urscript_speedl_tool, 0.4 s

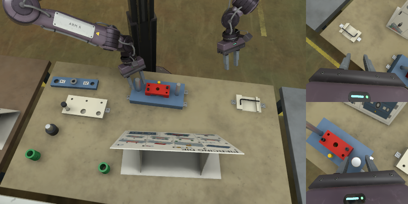R -76 818 526, 23 90 -37, -85 0 -53, 50. L 353 748 583, 22 86 -46, -90 0 -43, 40. Base. Camera 902, 0 89 47, 100 1 0

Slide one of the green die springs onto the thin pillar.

speedl(in_tool([0.002, 0.003, -0.085, 0.00, 0.00, 0.01]), a=5) # right
rq_move(138) # right
speedl(in_tool([0.000, 0.000, 0.000, 0.00, 0.00, 0.00]), a=5) # left
rq_move(163) # left
set_base([0.000, 0.000, 0.000])
